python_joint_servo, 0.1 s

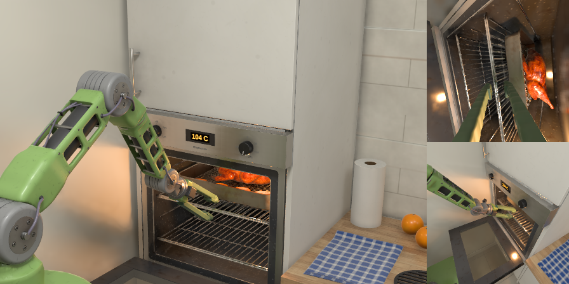R joints 86 53 94 7 -22 85, 112 -860 -5, 1 -82 -58, 0 -58 82, 37. Torso joints 110. Camera -895 730 788, 51 -81 -29, -85 -53 0
arm.servo_j([1.504, 0.929, 1.635, 0.130, -0.381, 1.485])
arm.gripper.move(0.037)
torso.move(0.110)

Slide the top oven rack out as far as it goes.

arm.gripper.move(0.000)
